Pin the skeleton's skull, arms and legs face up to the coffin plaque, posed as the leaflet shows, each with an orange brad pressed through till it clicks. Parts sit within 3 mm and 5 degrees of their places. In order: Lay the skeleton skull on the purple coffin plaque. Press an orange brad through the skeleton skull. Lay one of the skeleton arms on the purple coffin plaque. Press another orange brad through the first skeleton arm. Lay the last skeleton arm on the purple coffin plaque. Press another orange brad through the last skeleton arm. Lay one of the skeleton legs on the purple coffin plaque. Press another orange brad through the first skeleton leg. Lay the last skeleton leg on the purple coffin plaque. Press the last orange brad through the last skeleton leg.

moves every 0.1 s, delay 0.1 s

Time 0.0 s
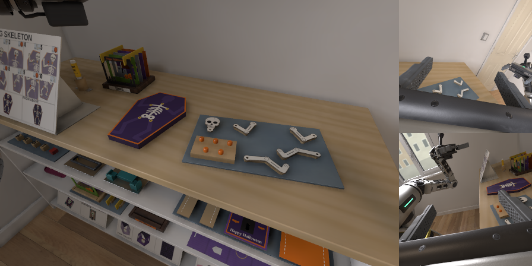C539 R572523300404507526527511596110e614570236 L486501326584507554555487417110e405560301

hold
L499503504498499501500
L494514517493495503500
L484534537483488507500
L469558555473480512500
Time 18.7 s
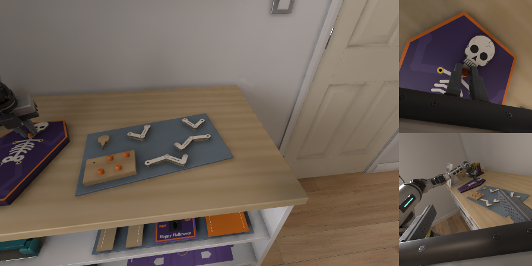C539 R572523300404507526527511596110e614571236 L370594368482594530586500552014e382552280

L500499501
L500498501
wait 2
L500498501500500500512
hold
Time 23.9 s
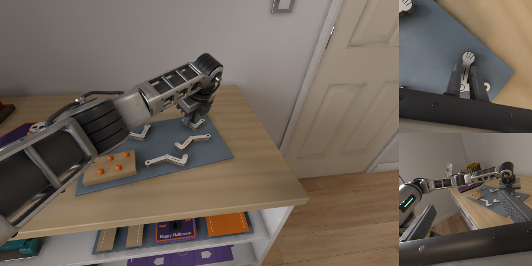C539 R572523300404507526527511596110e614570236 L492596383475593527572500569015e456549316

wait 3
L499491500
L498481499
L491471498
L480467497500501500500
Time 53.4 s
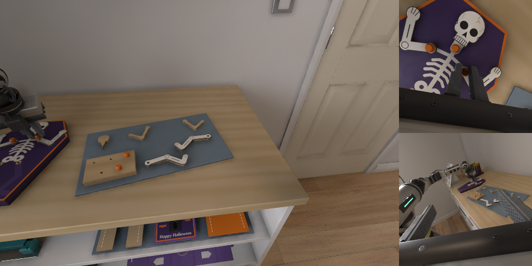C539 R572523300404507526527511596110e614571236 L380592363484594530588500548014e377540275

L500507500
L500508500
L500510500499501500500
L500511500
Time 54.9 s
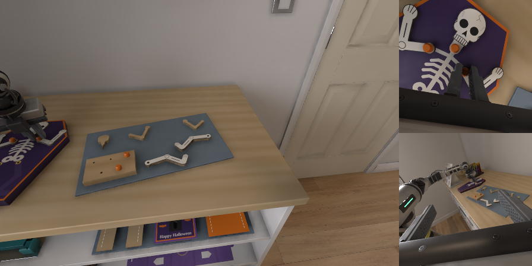C539 R572523300404507526527511596110e615570236 L380593362484594530588500547014e377540275

L500497500500500500512
hold
hold
hold
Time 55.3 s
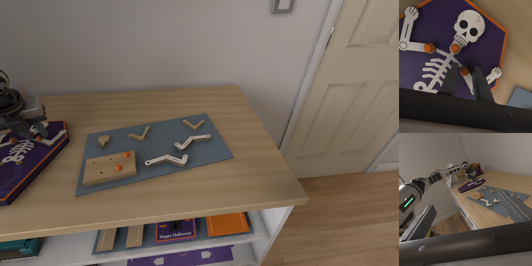C539 R572523300404507526527511596110e614570236 L380593363484594530588500547026e377540275

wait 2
L501492500
L504483500
L514476500500503500500
L527475500500507500500
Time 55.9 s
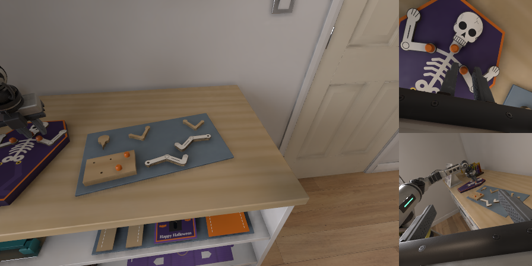C539 R572523300404507526527511596110e614571236 L381590363484594530588500547026e377540275

L541483500500511500500
L550493500500513500500
L554499500500514500500e506503512
L555500500500515500500
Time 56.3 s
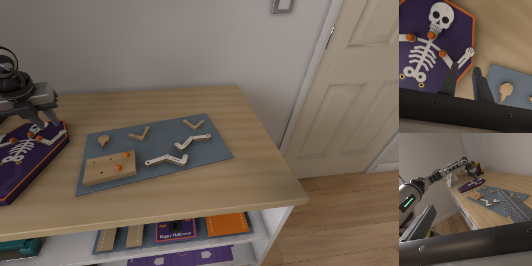C539 R572523300404507526527511596110e614571236 L397582362489594532594500534026e379541278

L555500500500515500500
L555501499500514500500
L555501500500514500500
L555500500500514500500
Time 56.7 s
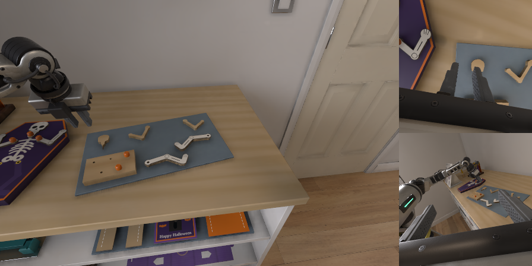C539 R572522300404507526527511596110e615570236 L418581362495594534599500515026e383543285

L555500500500514500500
L555500499500514499500
L555501499500515499500
L555500499500515500500
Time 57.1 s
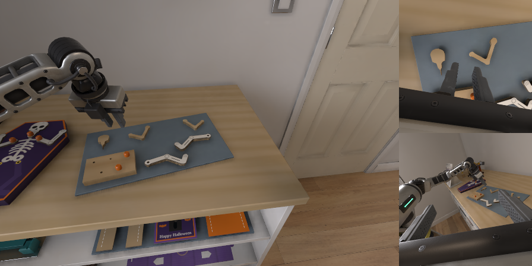C539 R572523300404507526527511596110e614570236 L445582361503594534600500491026e392547295

L555500499500514500500
L555500499500514500500
L554500499500514500500
L553501499500514500500
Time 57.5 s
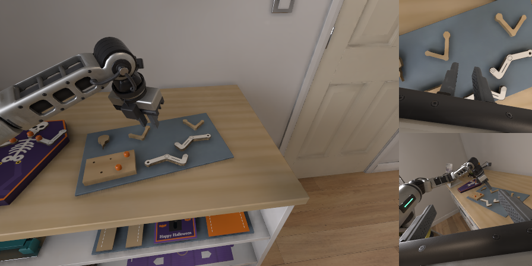C539 R572523300404507526527511596110e615570236 L469581360510594533595500470026e405551305

L547505499500514499500
L539510499500512499500
L524513500500508499500
L511515500
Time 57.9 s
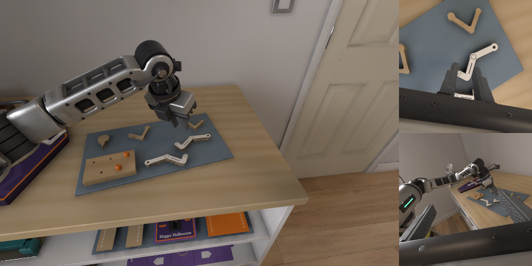C539 R572523300404507526527511596110e615570236 L489584359517594530587500451026e419552311

L503511500501501500500
hold
L500500500500500500500
L500500500
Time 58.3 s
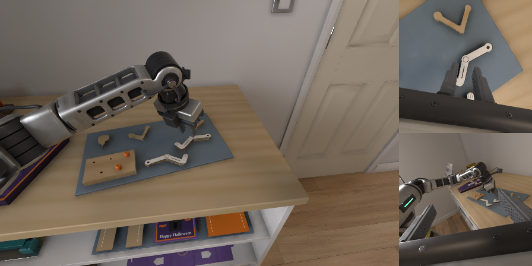C539 R572523300404507526527511596110e615570236 L492588359518594530586500448026e420554311

hold
hold
L500508500
L499516500
L499518500
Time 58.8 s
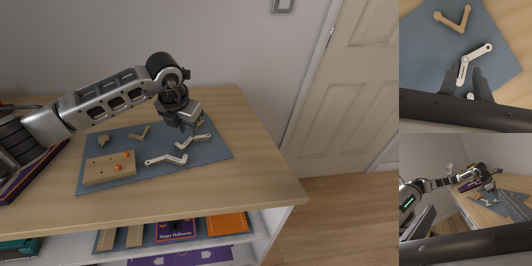C539 R572523300404507526527511596110e614570236 L492589359518594530586500449026e420555311

L500515500
L500509500
L500504500
hold
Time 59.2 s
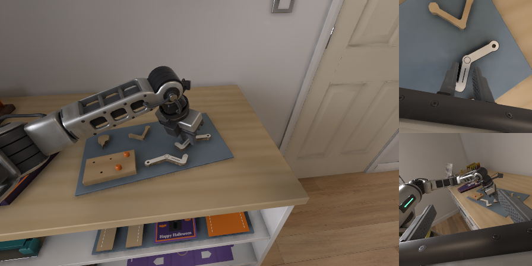C539 R572523300404507526527511596110e614570236 L492595359518594529586500449026e420557310

hold
L500500500500500500475
hold
hold
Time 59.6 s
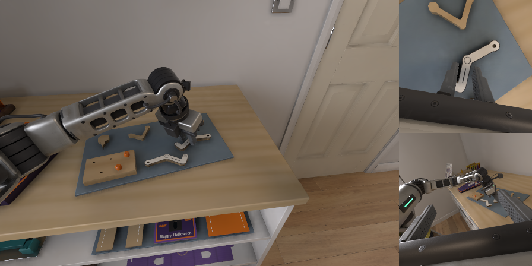C539 R572523300404507526527511596110e615570236 L492596359518594529586500449026e420557310

hold
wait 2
L500491500500499500500
L500480500500498500500
L500467500500496500500
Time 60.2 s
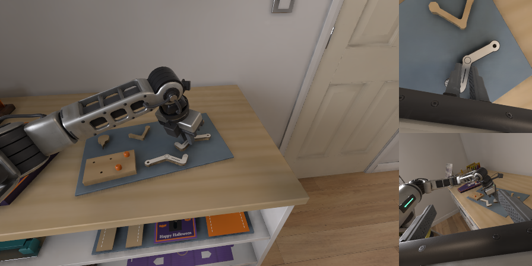C539 R572523300404507526527511596110e615570236 L492595359517594530586500449015e420557310

L499458500500495500500
L498450500500493500500
L495447499500492500500
L486449496499491500500
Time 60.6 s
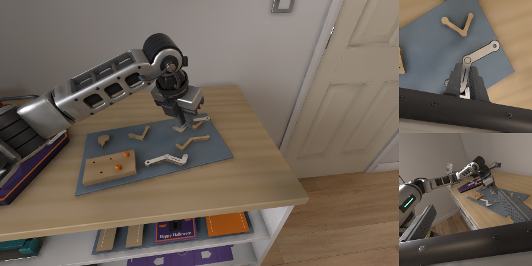C539 R572523300404507526527511596110e615570236 L492577359515594531590500456015e422549313

L476454493499490500500e488471500
L464466490500488500500e471467492
L455479487500487500500e463475485
L449493485500487500500e458491478
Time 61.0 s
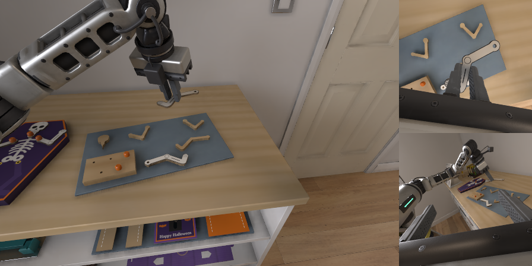C539 R572523300404507526527511596110e614570236 L484559357511594533595500468015e416537313

L448503484499488500500
L448511484499490501500
L448512484499491501500
L448513484500490500500
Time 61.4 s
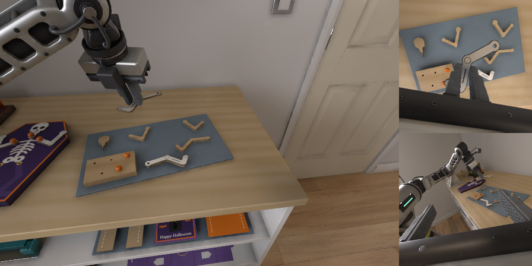C539 R572524300404507526527511596110e614571236 L459558350504594534599500488015e398536302

L449514484500490500500
L449514484500491500500
L449513484499491500500
L449513483499490500500
